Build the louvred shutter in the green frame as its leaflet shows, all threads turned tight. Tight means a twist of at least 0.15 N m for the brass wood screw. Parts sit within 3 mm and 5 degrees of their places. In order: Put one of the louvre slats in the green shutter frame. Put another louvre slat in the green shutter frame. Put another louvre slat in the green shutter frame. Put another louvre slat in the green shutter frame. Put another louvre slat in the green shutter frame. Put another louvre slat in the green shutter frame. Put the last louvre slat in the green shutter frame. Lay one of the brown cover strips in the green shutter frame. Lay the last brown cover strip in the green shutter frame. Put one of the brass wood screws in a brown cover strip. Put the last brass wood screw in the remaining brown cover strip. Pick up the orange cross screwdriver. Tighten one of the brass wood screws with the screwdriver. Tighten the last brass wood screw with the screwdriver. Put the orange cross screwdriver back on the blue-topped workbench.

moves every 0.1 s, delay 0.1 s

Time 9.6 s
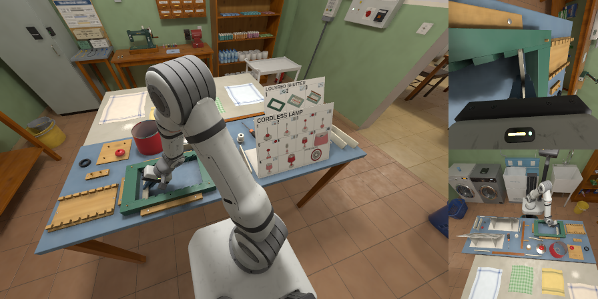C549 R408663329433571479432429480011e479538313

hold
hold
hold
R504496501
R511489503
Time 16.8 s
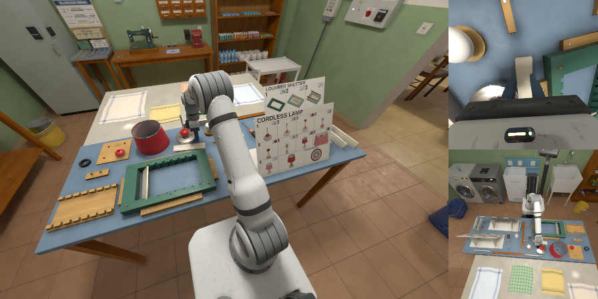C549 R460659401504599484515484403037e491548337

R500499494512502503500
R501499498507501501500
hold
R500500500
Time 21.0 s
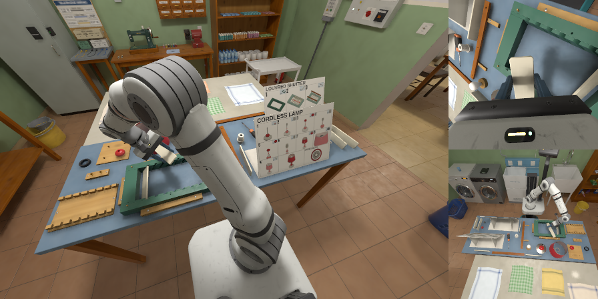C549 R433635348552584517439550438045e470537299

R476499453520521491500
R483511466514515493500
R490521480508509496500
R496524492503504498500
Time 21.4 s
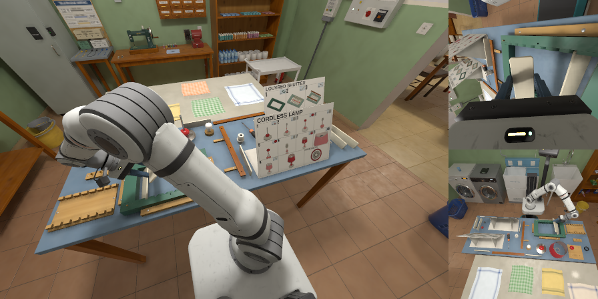C549 R424636331567572520435569470045e459544294

R499520498501501500500
R500513500
R500506500
R500501500
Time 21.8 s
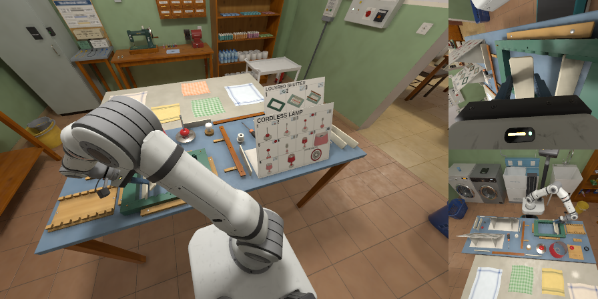C549 R424643330568571520435571473045e456547294

R500500500
hold
hold
R506508502
R512516503
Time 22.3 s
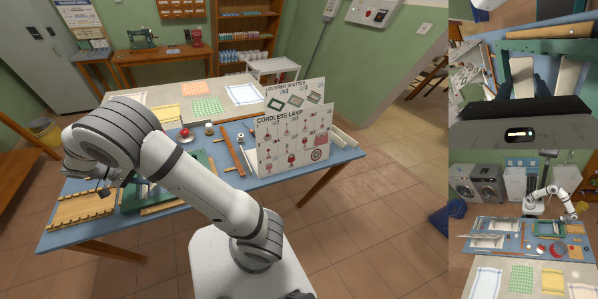C549 R424644330567571520434570473045e456547295

R515519505
R514516504
R509511503
R503507501
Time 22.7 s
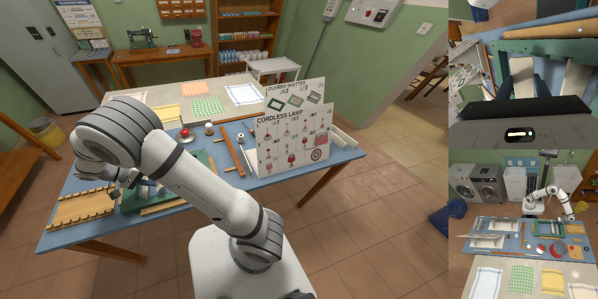C549 R429651332568571520434570473045e456548296

R496506499
R492508497
R491509497
R492508498
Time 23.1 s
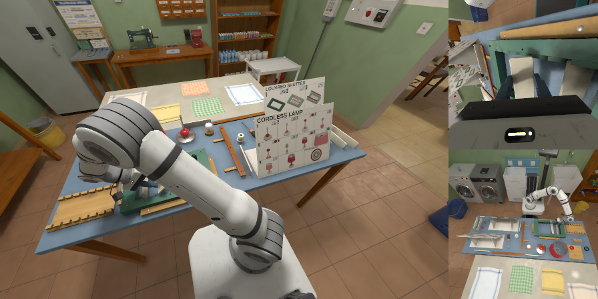C549 R428654331568571520434570473045e453550297

R494506500
R495504501500500501500
R496504500501501501500
R495505499502502501500
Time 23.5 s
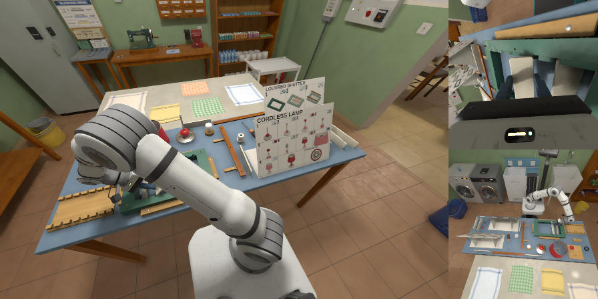C549 R425656331567571520434570473045e451552297

R494506498503502501500
R495505497503502501500
R497503498502502501500
hold
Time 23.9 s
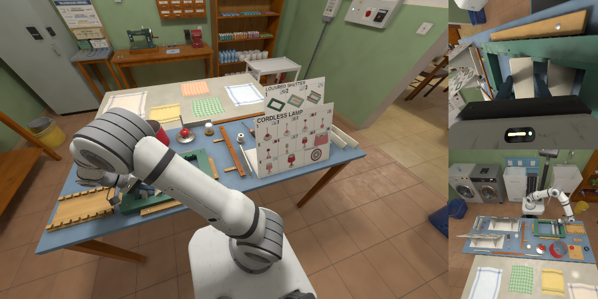C549 R424658330567571520432570478045e450554296

hold
hold
R501498500500500500510
R502498501500500500507
hold
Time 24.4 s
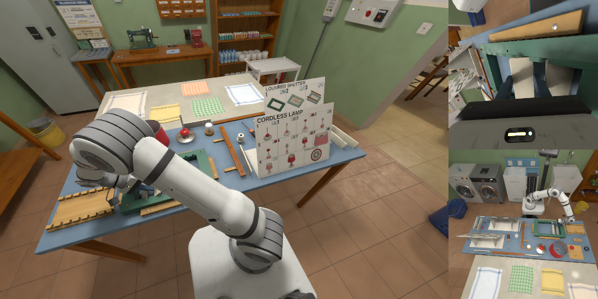C549 R424658330567571520432570479045e450553296

R500499500
R498498499
R497496499
R497494499
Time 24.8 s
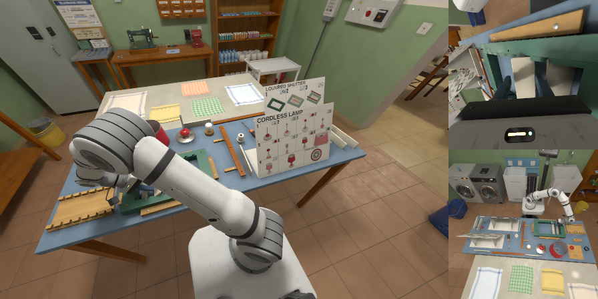C549 R423657330567571520432570479052e450553296

R496492498
R493487497
R489483497
R487479496
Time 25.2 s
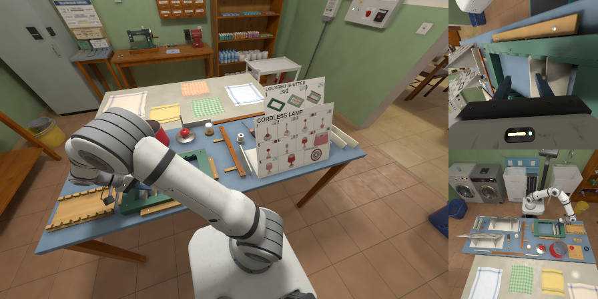C549 R420653329567571520432570479052e451552295

R487479496
R489483496
R492490498
R496496499
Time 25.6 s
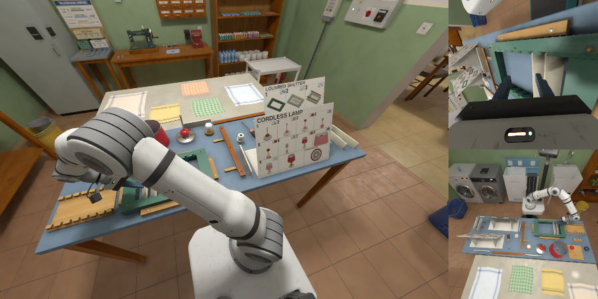C549 R416646328567571520432570479052e451552294

hold
hold
R507495507501502502474
R514490516503505505500
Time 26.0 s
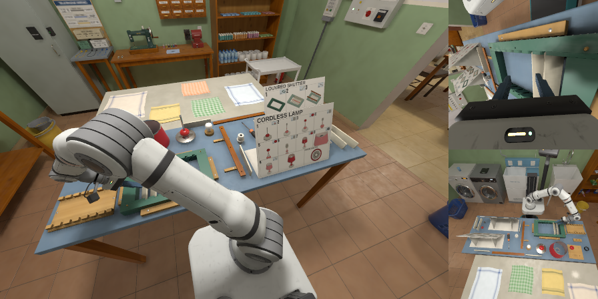C549 R416645328567572520431570480052e452551294

R524482528506509509500
R531477536509513511500
R536472543510516513500
R538471547509517514500
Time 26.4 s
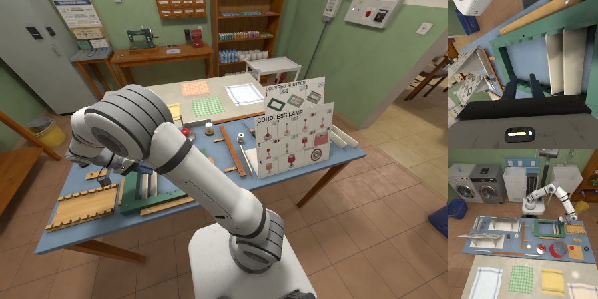C549 R428637342559579517420560499026e465541299

R537472550509518514500
R535473552509519514500
R532475554509520514500
R530476555508521514500
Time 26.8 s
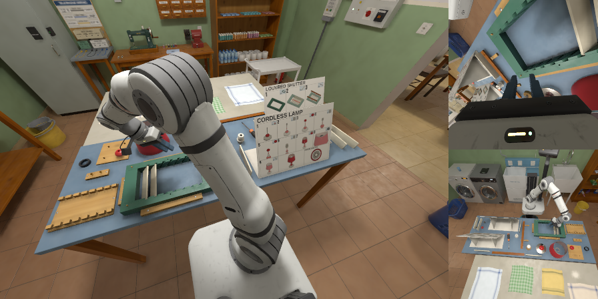C549 R442626363546588514413541528026e482533304

R526480558507522514500
R520484562506523514500
R514490566505524515500
R508494568505524514500
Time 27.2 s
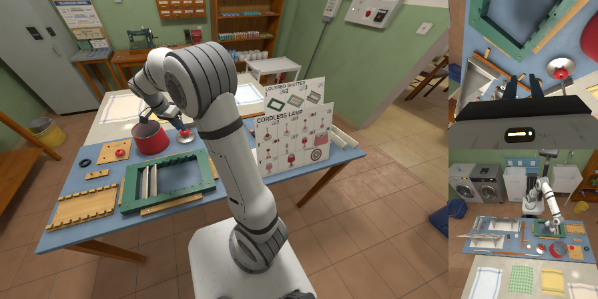C549 R451619387531595508421521558026e489534314

R502498568504524514500
R496502568503524513500
R491507569502524513500
R487510568501523512500
